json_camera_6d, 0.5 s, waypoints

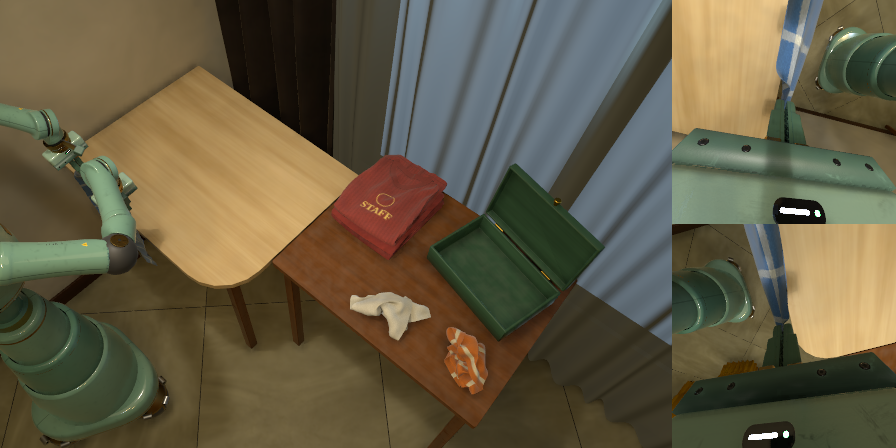R -617 -47 1586, -3 40 91, 67 -67 32, 2. L -777 -165 1659, 13 52 84, -64 69 -33, 2. Base. Camera 1615, 2 -54 -84
{"right": {"position": [-0.617, -0.047, 1.586], "rotation": [-0.746, -0.618, 0.248, 0.665, -0.675, 0.320], "gripper": 0.002}, "left": {"position": [-0.777, -0.165, 1.659], "rotation": [0.753, 0.500, -0.429, -0.645, 0.691, -0.326], "gripper": 0.002}, "base": [0.000, 0.000, 0.000]}

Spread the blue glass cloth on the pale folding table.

{"right": {"position": [-0.618, -0.019, 1.630], "rotation": [-0.746, -0.617, 0.251, 0.666, -0.674, 0.320], "gripper": 0.000}, "left": {"position": [-0.779, -0.137, 1.702], "rotation": [0.752, 0.501, -0.428, -0.645, 0.691, -0.326], "gripper": 0.001}, "base": [0.000, 0.000, 0.000]}
